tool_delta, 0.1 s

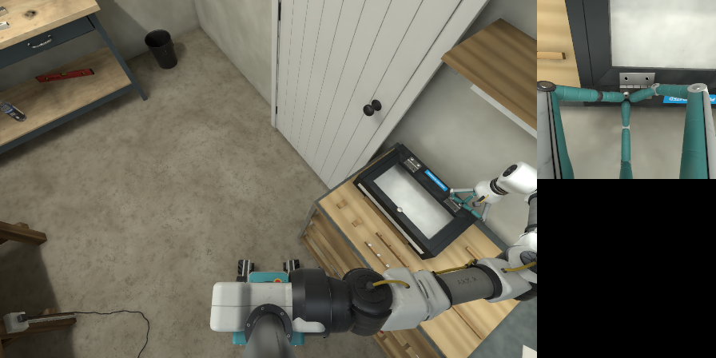R 772 1030 332, 0 100 2, -12 -2 99, 9, tips 0 -11 164, 9 7 165, -10 4 166. Base. Camera 1950, -1 92 40, 100 1 0

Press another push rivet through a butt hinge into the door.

R530483467500500492506t500497502i503501502m497503500
